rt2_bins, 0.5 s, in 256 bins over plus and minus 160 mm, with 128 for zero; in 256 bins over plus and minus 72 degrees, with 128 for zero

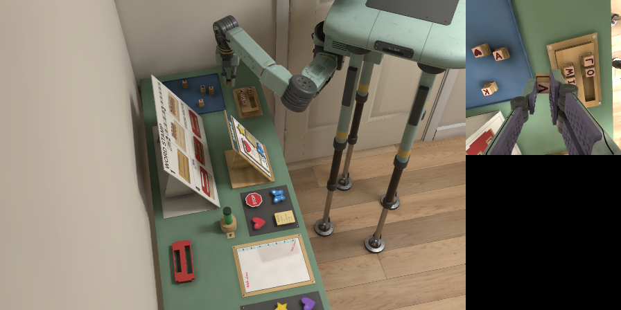R 552 205 904, 1 1 -100, -93 -37 -1, 15. Base. Camera -167 1501 2316, 30 -54 -79, -90 -43 -5

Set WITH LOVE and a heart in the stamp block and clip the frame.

0 69 119 112 128 128 150 235 128 128 128
